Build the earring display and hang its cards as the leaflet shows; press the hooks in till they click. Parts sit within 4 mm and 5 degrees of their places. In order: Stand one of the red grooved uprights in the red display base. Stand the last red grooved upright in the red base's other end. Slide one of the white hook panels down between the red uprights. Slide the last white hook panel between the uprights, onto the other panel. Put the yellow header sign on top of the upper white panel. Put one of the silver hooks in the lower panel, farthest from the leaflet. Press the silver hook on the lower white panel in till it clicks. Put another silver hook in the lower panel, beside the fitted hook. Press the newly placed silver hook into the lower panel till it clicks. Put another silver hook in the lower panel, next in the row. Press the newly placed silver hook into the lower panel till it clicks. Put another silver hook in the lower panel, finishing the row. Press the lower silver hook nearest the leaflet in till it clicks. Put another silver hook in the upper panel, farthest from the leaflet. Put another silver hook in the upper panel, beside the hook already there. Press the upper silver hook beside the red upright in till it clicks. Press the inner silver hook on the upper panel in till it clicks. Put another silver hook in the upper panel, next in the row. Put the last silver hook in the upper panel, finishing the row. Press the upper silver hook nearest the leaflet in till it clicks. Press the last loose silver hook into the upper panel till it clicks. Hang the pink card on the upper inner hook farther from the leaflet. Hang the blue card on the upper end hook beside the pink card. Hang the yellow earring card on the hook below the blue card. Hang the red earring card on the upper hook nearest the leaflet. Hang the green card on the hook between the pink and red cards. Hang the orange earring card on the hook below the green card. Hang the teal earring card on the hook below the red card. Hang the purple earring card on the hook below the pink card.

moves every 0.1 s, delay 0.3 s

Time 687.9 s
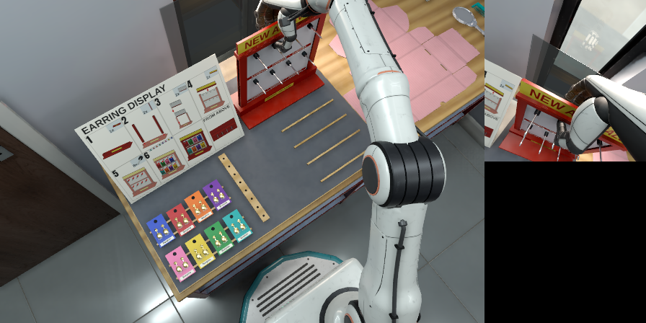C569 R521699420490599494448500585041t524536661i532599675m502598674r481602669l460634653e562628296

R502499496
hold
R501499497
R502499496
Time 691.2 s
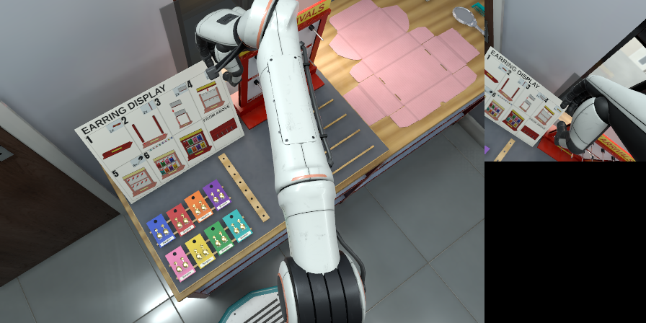C569 R485675375500600502438499579040t524537661i530598678m506599678r482603672l461634653e525623250

hold
hold
Ri500501500
Rt499496504i500508502m500503501r500498500
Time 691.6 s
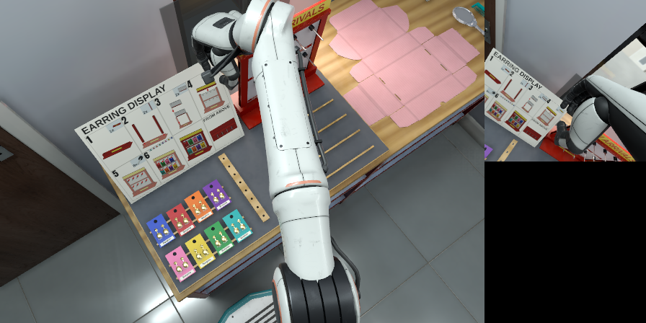C569 R485676375500600501438499579040t524537661i530598678m506598678r482603672l461634653e525623250

Rt499481513i501519503m500516502r501483493l501489503
Rt498467516i503537502m502532503r502463469l505455500
Rt499457510i503537498m503535501r503458441l510424470
Rt499467502m503533498r503474436l509436436
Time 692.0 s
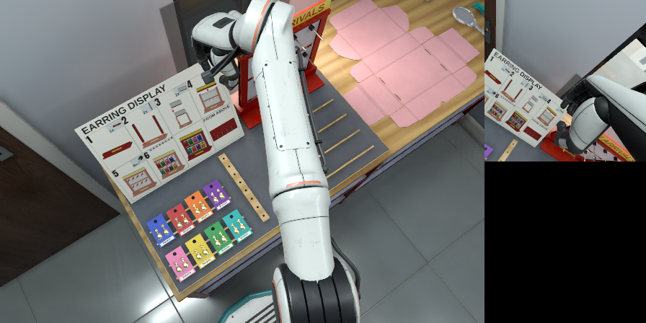C569 R485675375500600501438499579046t523534663i530603679m506600678r482602672l461633653e525623250

Rt500480498i501513496m502521497r502491459l504470435
hold
Rm500504499r500500497l500502492
Rr500501495l501500497
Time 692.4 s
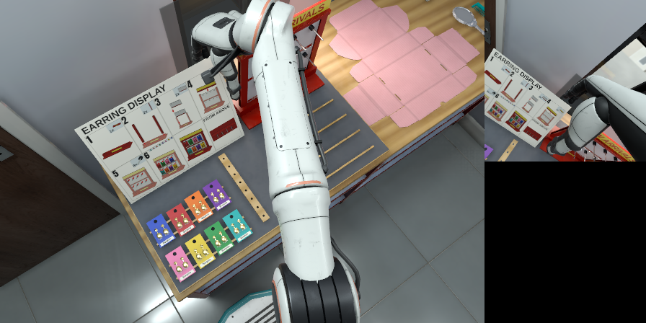C569 R485675375500600501438499579130t521489676i533638680m509642679r485557606l470552608e525623249

R500500498t500503501i501501500m500497500
R500502496498502501500t500508501i501495499m500491500r500500496
R499504493495505502500t500511501i500491499m500488500l500500499
R497508488491509504500t500511500i500491499m500488500
